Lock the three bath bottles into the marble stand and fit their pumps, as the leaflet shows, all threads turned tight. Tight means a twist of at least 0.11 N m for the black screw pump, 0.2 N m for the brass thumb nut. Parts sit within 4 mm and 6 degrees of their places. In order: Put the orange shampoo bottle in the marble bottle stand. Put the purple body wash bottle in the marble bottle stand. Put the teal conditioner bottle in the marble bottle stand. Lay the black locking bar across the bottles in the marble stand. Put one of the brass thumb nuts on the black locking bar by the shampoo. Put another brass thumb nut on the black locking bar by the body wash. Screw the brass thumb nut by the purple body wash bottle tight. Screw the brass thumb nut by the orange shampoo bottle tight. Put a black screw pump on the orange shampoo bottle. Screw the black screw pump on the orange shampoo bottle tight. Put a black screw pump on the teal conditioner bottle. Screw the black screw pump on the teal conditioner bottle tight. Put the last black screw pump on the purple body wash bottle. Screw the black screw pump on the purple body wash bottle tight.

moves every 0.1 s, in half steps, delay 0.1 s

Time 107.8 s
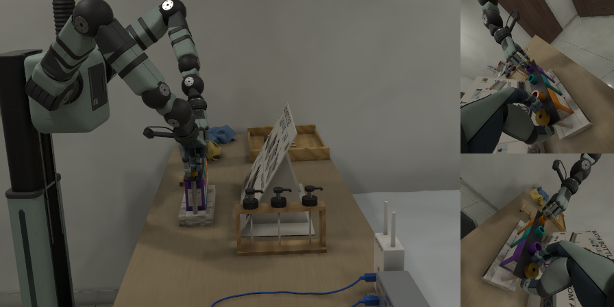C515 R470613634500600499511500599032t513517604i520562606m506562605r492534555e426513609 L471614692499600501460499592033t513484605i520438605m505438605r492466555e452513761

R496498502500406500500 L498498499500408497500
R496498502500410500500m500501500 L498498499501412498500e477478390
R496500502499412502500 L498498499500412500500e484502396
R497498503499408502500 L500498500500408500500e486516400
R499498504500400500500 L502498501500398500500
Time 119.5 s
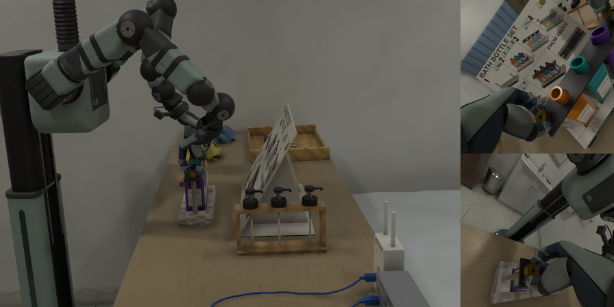C515 R471613634501600500432501573019t511524604i519555605m506555605r492534549e439519625 L472614691500600501405500532018t513477605i520446605m505446605r492466550e449511739

R497500500500598500500 L497498503497594500500t500485496i499507498m501506498r500499498e503484588
R498500499500600500500 L497498500500596500500t500483495i499508498m501507498
R500498497500600500500 L497498500500598500500t500482494i498510497m500508497
R500498497500600500500r500501499 L497498500497600500500r500499499
R500500497500600500500 L499498502498600499500
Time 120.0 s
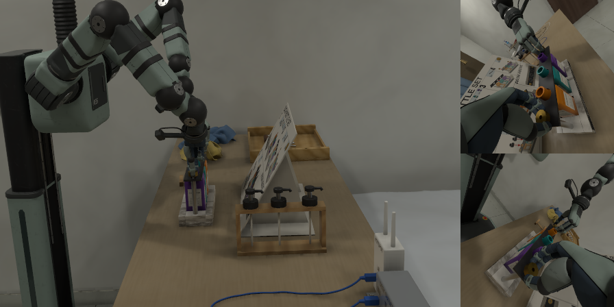C515 R471613635500600500515500599018t513525604i520556605m505555605r492535548e426512611 L472614691500600500463500593018t512477604i520446605m505446605r492465548e452513761

R500498497500600497500 L497498500498600499500i499509497
R500498497500600497500 L497498500500600500500
R500498497498600499500 L497498500500600500500
R501498498500600500500 L497498500501600498500
R501498498498598499500t500514496i499490498m500493498r500501500 L497498500500598500500
